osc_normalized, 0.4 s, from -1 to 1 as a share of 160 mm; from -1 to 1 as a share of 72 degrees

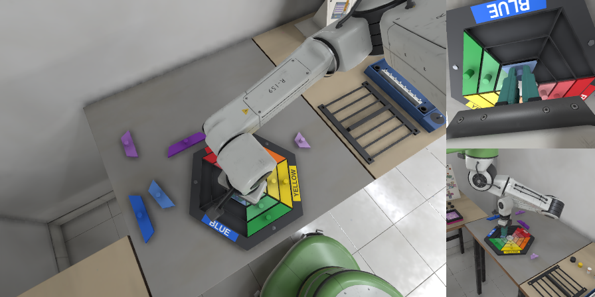R 544 36 43, 0 0 -100, 97 25 0, 12. Base. Head -45 66. Camera 484 153 607, 29 -29 -91, -71 -71 0

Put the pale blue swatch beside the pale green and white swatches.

[0.004, 0.002, -0.062, 0.000, 0.000, 0.000, 0.48, 0.000, 0.000, 0.000, 0.000, 0.000]
